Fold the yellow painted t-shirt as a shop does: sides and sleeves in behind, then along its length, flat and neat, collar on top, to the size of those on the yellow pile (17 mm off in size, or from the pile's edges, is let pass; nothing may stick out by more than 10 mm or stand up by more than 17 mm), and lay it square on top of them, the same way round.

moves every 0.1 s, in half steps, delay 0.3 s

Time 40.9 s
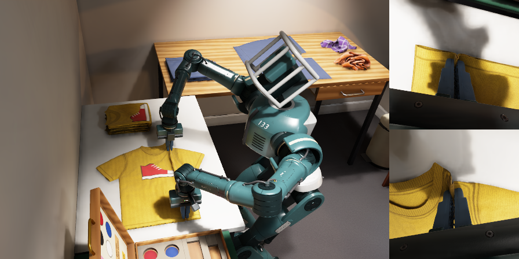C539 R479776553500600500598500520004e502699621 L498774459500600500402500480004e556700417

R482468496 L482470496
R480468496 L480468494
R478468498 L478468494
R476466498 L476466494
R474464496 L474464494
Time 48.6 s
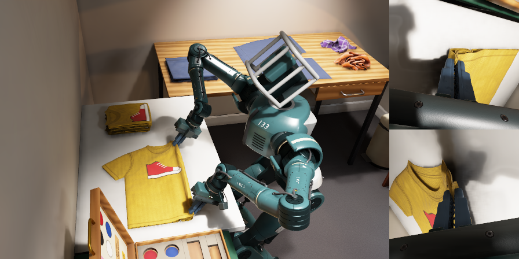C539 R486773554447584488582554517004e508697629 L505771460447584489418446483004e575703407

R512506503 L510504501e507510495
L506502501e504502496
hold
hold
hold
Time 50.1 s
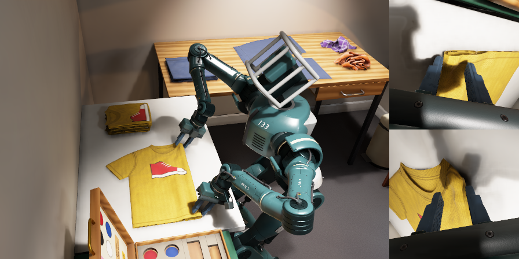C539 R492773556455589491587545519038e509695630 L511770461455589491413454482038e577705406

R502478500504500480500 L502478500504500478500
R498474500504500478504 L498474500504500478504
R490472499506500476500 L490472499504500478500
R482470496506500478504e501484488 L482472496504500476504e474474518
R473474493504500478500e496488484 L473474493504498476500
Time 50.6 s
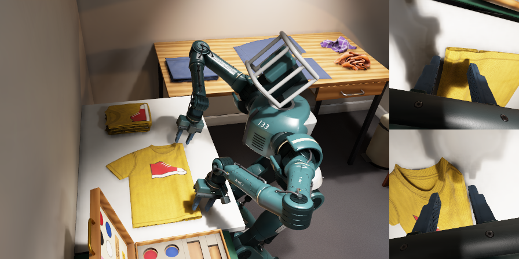C539 R493768556471595494593530520046e511693631 L511765461471595494406470481046e575700408

R463476492504500478500 L463476492504500478500
R449482489504500478500 L451482491504500478500
R439488486504500480500 L439488490504500482500
R431494483503500486500 L429494489503500486500
R427496483503500492500e474506453 L425498487503500490500
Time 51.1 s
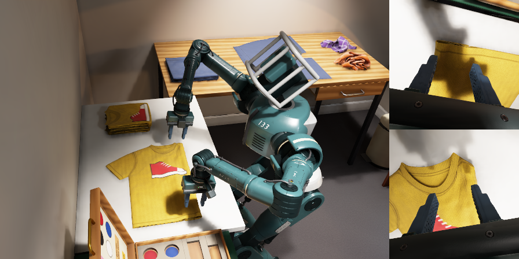C539 R484761554491600498597509521050e508691626 L503759459491600498402491480050e565695414

R421500482502500496500e477506452 L423500485
R423502485e478510454 L425502485
R429504487e482514460 L429504485
R437504488e484514462 L437504486
R449504489e487512469 L449504489
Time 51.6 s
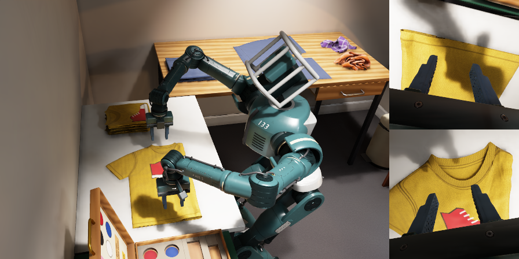C539 R465760549500600500598500521050e502693614 L483758456500600501402500480050e550697423

R461502492e490508475 L463502492
R480500496 L480500496
R494500499
hold
hold
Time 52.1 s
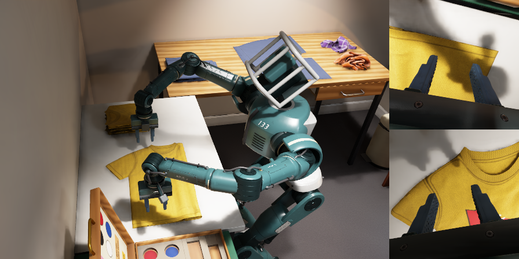C539 R453761547500600500598500521050e499696606 L471759453500600500402500480050e542699430

R498506500 L496506500
R496514500500502500500 L494514499
R496522500 L494522499
R496526500 L494526499
R496528500 L492528501498500498500
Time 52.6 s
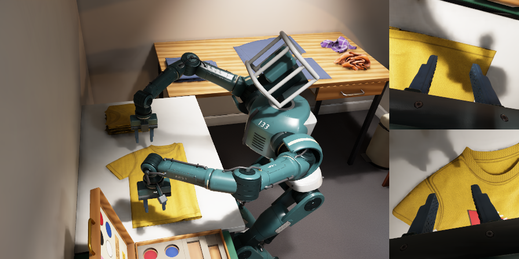C539 R452762547499600500598501520050e498697606 L471760453499600500402499480050e542700430

R494530499 L492530501
R494532499 L492532499e491510507
R494532497500502498500 L492532499e493512505
R494528497 L492528501e491512507
R496526500 L492526501
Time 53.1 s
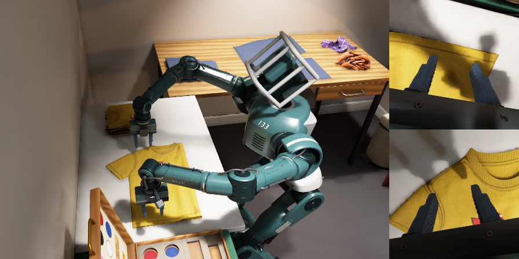C539 R451771547499600500598500520050e497701605 L468769453500600500402500480050e539704432

R498520500 L494522499
R498518500 L496518500500502500500
L498510500
hold
hold
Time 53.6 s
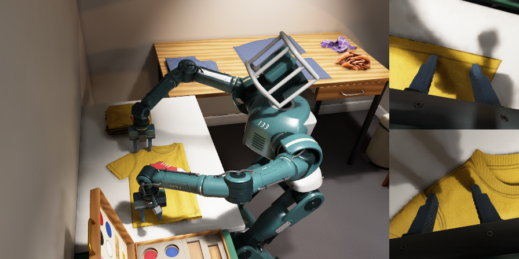C539 R450776546500600500598500519050e496704604 L467774453500600500402500480050e537707433

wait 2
R500502500
R500504500 L500504500
R500506500 L500506500
R500506500 L500506500
R500506500 L500506500
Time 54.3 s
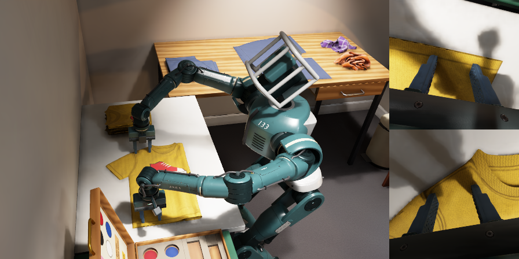C539 R450777546500600500598500519050e496705604 L467775453500600500402500481050e537707433

R500506500 L500506500
R500506500 L500506500
R500506500 L500506500
R500506500 L500506500
hold
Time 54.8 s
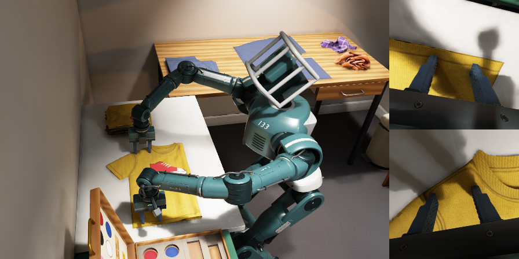C539 R450778546500600500598500519050e495705604 L467776453500600500402500481050e537708433

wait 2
R500506500500500500495 L500506500500500500496
R502506500 L502506500
R504506500500500500496 L504506500500500498492
R504508500 L506506501
R504508500500500500496 L506506501500500498497
R506506503 L508506501
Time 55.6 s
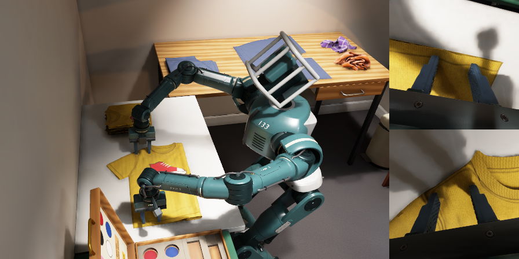C539 R451778546500600500598500519041e495705604 L467776453499600500402499480041e537708433

R506506503500500500496 L506508501500500500495
L506508501
R504508502500500500497 L506506499500500498496
R506506503 L506506499
R506506503500500500496 L506508501498500498496
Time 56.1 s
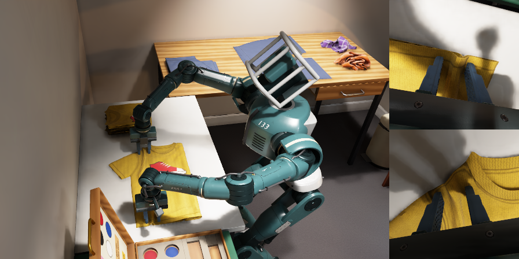C539 R452778547500600500598500519033e496705605 L468776454499600500402499480033e538708432

L506508501
R504508500500500500496 L506506501500500498496
R506506501 L508508501
R506506503500500500496 L508508501500500498496
hold
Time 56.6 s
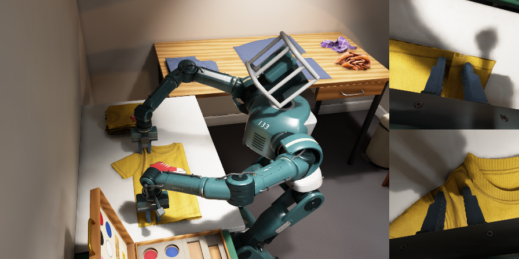C539 R453778547500600500598500519022e496705606 L470776454500600500402500480022e539707431

R504508502500500500496 L506508499500500500496
L506506499
R504506502500500500496 L506508501500500498496
R506506503 L506508501
R506506503500500500495 L508506501500500498495
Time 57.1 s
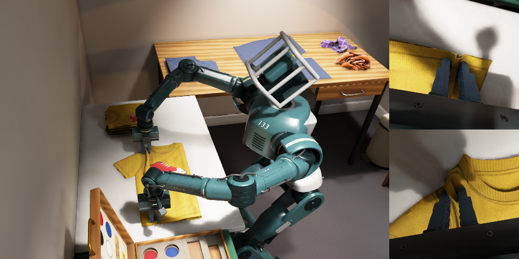C539 R454778547500600500598500519014e496705607 L471776454499600500402499480014e540707430

R508506503500500500495 L508508501500500498495
L506508501
hold
R502508500
R502508500500500498490 L502506498498500500490
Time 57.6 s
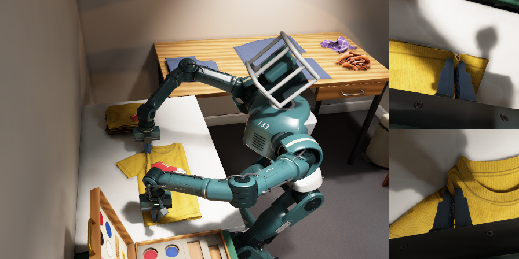C539 R456778547499600499598501519004e497704608 L472776454500600500402500480005e541707429

hold
L502506500500500498500
hold
hold
R504500502502498500500 L504500500
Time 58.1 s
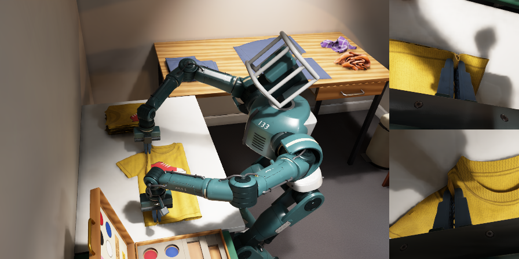C539 R456778547500600499598500519004e497705608 L472776454499600499402499480004e541707429

R506492503 L506494499500500498500
R506484503 L506486499
R506478503 L506478501
R508476503 L508476501
R510474503 L510474501
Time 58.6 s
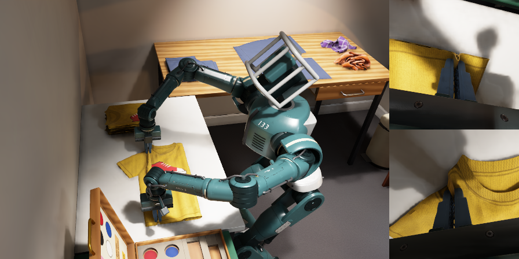C539 R457777548500600500598500520004e497704609 L473775454500600500402500480004e541706429

R512472503502500498500 L512472501
R514472505 L514470501
R516470506 L516472502
R518468504e511478513 L518470502
R520468504e511476511 L520468504
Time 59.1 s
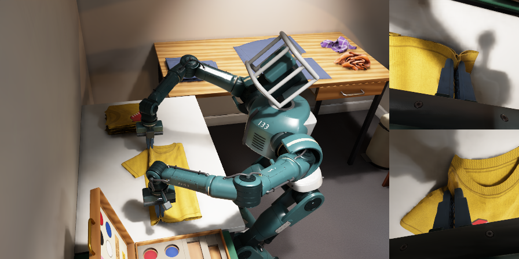C539 R459770549500600501598499520004e498700611 L476767455500600500402500480004e544703427

R522468506 L522468504
R524468506 L524468504500500498500e519480492
R526468504 L526468504e519476494
R526470504 L526468504
R526470506 L526468504
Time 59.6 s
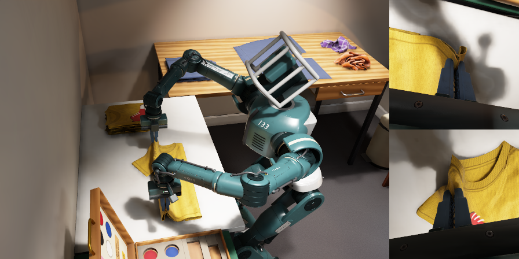C539 R465761550500600501598500520004e501695614 L482759456500600500402500481004e548698424

R527470507 L528470505
R531470507 L530470505
R532472505 L530472505
R530474505 L530472505
R529474507500500498500 L530474505500500498500
